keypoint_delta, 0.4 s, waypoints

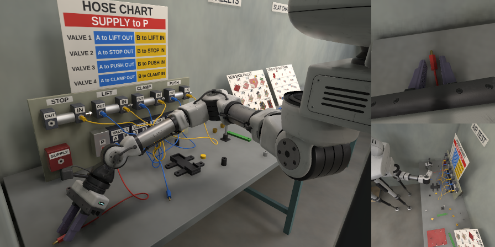R -296 486 461, -46 71 -54, -76 1 65, 27. Base. Camera 504, 1 36 93, 100 -2 0

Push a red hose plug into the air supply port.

R499501499480500517521500482 B500500500
